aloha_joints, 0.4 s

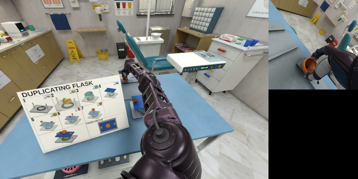R joints 58 58 -37 37 59 -54 2, 536 -610 50, 0 0 -100, 85 -52 0, 45, tips 13 6 105, 20 63 105, 5 64 105, -8 34 53, -17 33 48. Torso joints 621. Base. Head -57 41. Camera 97 -75 530, 41 -63 -66, -84 -54 0
[1.010, 1.021, -0.639, 0.645, 1.025, -0.948, 0.038, 0.55, 0.013, 0.006, 0.105, 0.020, 0.063, 0.105, 0.005, 0.064, 0.105, -0.008, 0.034, 0.053, -0.017, 0.033, 0.048, 0.621, 0.000, 0.000, 0.000, -0.999, 0.720]

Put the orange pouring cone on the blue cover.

[1.037, 1.042, -0.640, 0.689, 1.011, -0.999, 0.059, 0.37, 0.014, 0.018, 0.104, 0.019, 0.056, 0.104, 0.005, 0.057, 0.103, -0.008, 0.034, 0.050, -0.017, 0.033, 0.046, 0.621, 0.000, 0.000, 0.000, -0.999, 0.720]
